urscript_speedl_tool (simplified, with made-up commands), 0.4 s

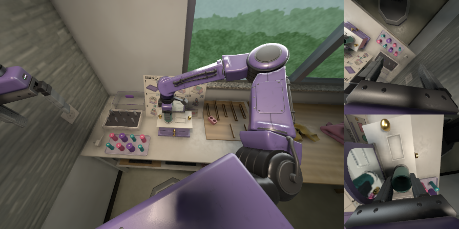R -24 540 388, 0 100 0, -6 0 -100, 46. L -356 259 186, 0 100 0, -90 0 -44, 94. Base. Head -26 54. Camera 728, 0 81 58, 100 0 0

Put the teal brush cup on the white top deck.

right: speedl(in_tool([0.000, -0.002, 0.011, 0.02, 0.00, 0.00]), a=5)
right: rq_move(145)
left: speedl(in_tool([0.000, 0.000, 0.000, 0.00, 0.00, 0.00]), a=5)
left: rq_move(0)
set_base([0.000, 0.000, 0.000])
set_head([0.00, 0.00])
